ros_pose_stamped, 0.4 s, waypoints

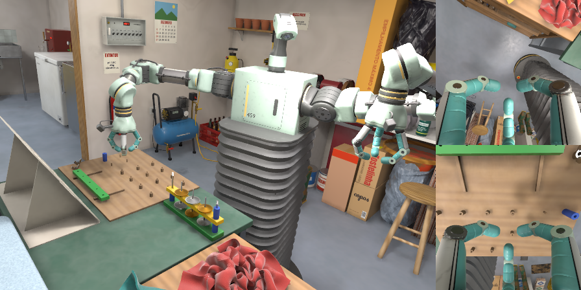R 414 -407 922, 0 0 -100, -69 -72 0, 32, tips 0 -24 132, 21 12 132, -20 12 132. L 323 420 1119, 0 0 -100, 64 -77 0, 31, tips 0 23 132, 20 -12 133, -20 -12 133. Base. Camera 1163 463 1410, -80 -49 -36, -54 84 8
right_pose: {position: {x: 0.4137, y: -0.4070, z: 0.9223}, orientation: {x: -0.928, y: 0.371, z: 0.000, w: 0.002}}
right_gripper: {position: 0.0318}
right_thumb: {thumb_x: 0.0000, thumb_y: -0.0238, thumb_z: 0.1321}
right_index: {index_x: 0.0209, index_y: 0.0121, index_z: 0.1325}
right_middle: {middle_x: -0.0204, middle_y: 0.0122, middle_z: 0.1323}
left_pose: {position: {x: 0.3233, y: 0.4203, z: 1.1186}, orientation: {x: -0.941, y: -0.340, z: 0.000, w: 0.002}}
left_gripper: {position: 0.0306}
left_thumb: {thumb_x: 0.0000, thumb_y: 0.0232, thumb_z: 0.1324}
left_index: {index_x: 0.0203, index_y: -0.0116, index_z: 0.1331}
left_middle: {middle_x: -0.0203, middle_y: -0.0116, middle_z: 0.1331}
base: {forward: 0.0000, left: 0.0000, turn_left: 0.000}

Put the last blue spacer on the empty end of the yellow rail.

right_pose: {position: {x: 0.3837, y: -0.5671, z: 0.8838}, orientation: {x: -0.928, y: 0.372, z: -0.001, w: 0.001}}
right_gripper: {position: 0.0319}
right_thumb: {thumb_x: 0.0000, thumb_y: -0.0240, thumb_z: 0.1322}
right_index: {index_x: 0.0205, index_y: 0.0117, index_z: 0.1324}
right_middle: {middle_x: -0.0204, middle_y: 0.0124, middle_z: 0.1322}
left_pose: {position: {x: 0.3234, y: 0.4198, z: 1.1188}, orientation: {x: -0.941, y: -0.340, z: 0.000, w: 0.002}}
left_gripper: {position: 0.0308}
left_thumb: {thumb_x: 0.0000, thumb_y: 0.0230, thumb_z: 0.1323}
left_middle: {middle_x: -0.0203, middle_y: -0.0116, middle_z: 0.1332}
base: {forward: 0.0000, left: 0.0001, turn_left: 0.000}
